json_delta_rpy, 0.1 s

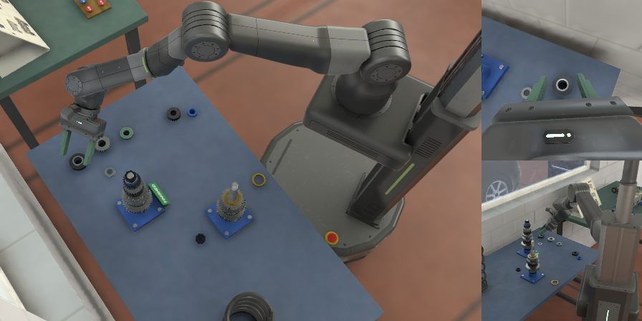R 675 489 51, -6 70 -71, 100 9 0, 60. Base. Camera 85 864 1397, 13 -39 -91, -89 -46 7

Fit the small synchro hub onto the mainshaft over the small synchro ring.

{"arm": {"position": {"x": 0.1, "y": -0.1, "z": -3.1}}}
